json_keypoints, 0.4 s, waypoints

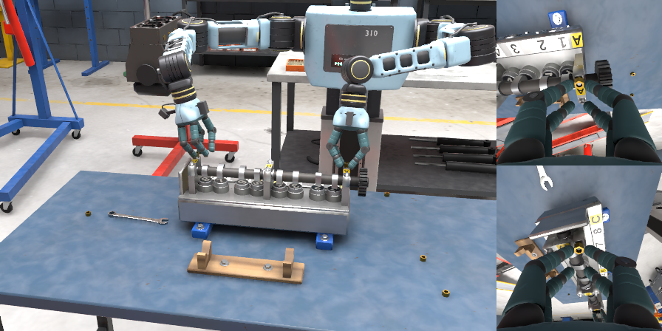R 515 -376 991, 7 29 -95, -97 24 0, 13, tips 18 -15 131, 19 15 131, -19 15 131, -19 -15 131. L 523 -11 989, 29 -4 -96, 12 99 0, 12, tips 18 14 131, 19 -14 131, -19 -14 131, -19 14 131. Base. Camera 1728 -16 1516, -89 -18 -41, -19 98 -1
{"right": {"points": [506.2, -411.0, 1105.7, 530.8, -380.4, 991.1, 498.5, -372.2, 991.2], "thumb": [18.4, -14.5, 131.2], "index": [18.6, 15.0, 131.0], "middle": [-18.6, 14.8, 131.0], "ring": [-18.6, -15.4, 130.8]}, "left": {"points": [487.9, -6.4, 1103.9, 525.0, 5.2, 989.2, 521.0, -26.8, 989.2], "thumb": [18.4, 14.1, 131.1], "index": [18.6, -14.5, 131.2], "middle": [-18.6, -14.4, 131.1], "ring": [-18.6, 14.4, 131.1]}, "base": [0.0, 0.0, 0.000]}

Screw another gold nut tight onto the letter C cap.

{"right": {"points": [494.7, -403.0, 1105.6, 529.3, -391.7, 990.8, 518.2, -375.1, 990.9], "thumb": [18.3, -6.5, 128.0], "index": [18.6, 3.6, 127.1], "middle": [-18.6, 3.3, 126.9], "ring": [-18.6, -4.5, 126.7]}, "left": {"points": [494.7, 6.0, 1103.6, 525.0, -15.0, 989.0, 509.9, -28.0, 989.1], "thumb": [18.6, 5.5, 127.9], "index": [18.6, -1.1, 125.6], "middle": [-18.6, -1.2, 126.0], "ring": [-18.6, 1.1, 126.0]}, "base": [-0.4, -0.1, -0.001]}
